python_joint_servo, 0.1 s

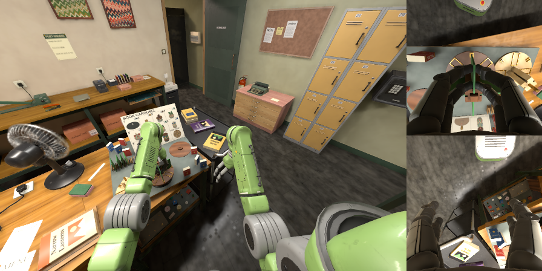R joints 7 -24 96 46 109 160 12, 469 -248 210, 0 0 -100, 0 100 0, 126, tips 18 -74 147, 18 74 147, -18 74 147, -18 -74 147. L joints -12 24 56 27 120 141 63, 607 107 185, -3 9 -100, -29 95 9, 0, tips 19 6 146, 18 -8 146, -18 -8 146, -18 7 146. Torso joints 843. Base. Head -14 40. Camera 117 -21 799, 74 -18 -64, -24 -97 0
right.servo_j([0.128, -0.427, 1.671, 0.799, 1.910, 2.792, 0.211])
right.gripper.move(0.126)
right.move_thumb(0.018, -0.074, 0.147)
right.move_index(0.018, 0.074, 0.147)
right.move_middle(-0.018, 0.074, 0.147)
right.move_ring(-0.018, -0.074, 0.147)
left.servo_j([-0.208, 0.425, 0.970, 0.472, 2.098, 2.467, 1.092])
left.gripper.move(0.000)
left.move_thumb(0.019, 0.006, 0.146)
left.move_index(0.018, -0.008, 0.146)
left.move_middle(-0.018, -0.008, 0.146)
left.move_ring(-0.018, 0.007, 0.146)
torso.move(0.843)
base.move(0.000, 0.000, 0.000)
head.move(-0.238, 0.698)

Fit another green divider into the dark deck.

right.servo_j([0.128, -0.428, 1.672, 0.799, 1.910, 2.792, 0.211])
left.servo_j([-0.211, 0.413, 0.971, 0.485, 2.099, 2.459, 1.100])
left.move_thumb(0.019, -0.005, 0.141)
left.move_index(0.018, 0.008, 0.138)
left.move_middle(-0.018, 0.008, 0.138)
left.move_ring(-0.018, -0.007, 0.139)
